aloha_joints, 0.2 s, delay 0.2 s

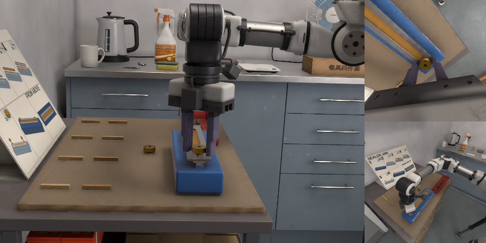R joints -7 92 -85 102 -86 94 -146, 511 429 92, 0 0 -100, -96 27 0, 37. Torso joints 650. Base. Camera 316 1296 349, 25 -94 -23, -96 -26 4
[-0.120, 1.614, -1.490, 1.772, -1.508, 1.641, -2.544, 0.34, 0.650, 0.000, 0.000, 0.000]

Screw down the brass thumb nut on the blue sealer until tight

[-0.120, 1.615, -1.490, 1.772, -1.506, 1.641, -2.541, 0.18, 0.650, 0.000, 0.000, 0.000]
